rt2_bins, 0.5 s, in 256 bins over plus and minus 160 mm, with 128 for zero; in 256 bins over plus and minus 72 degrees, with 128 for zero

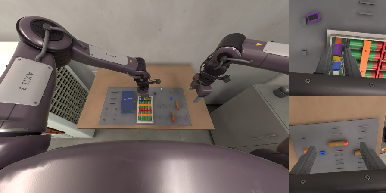R 426 -281 157, 0 0 -100, -100 1 0, 80. L 480 -19 45, -1 -17 -99, -100 0 1, 22. Base. Head 0 58. Camera 125 -2 625, 53 0 -85, 0 -100 0

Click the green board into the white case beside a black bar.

0 128 128 128 128 128 128 70 128 127 134 144 128 127 204 128 128 128 128 128
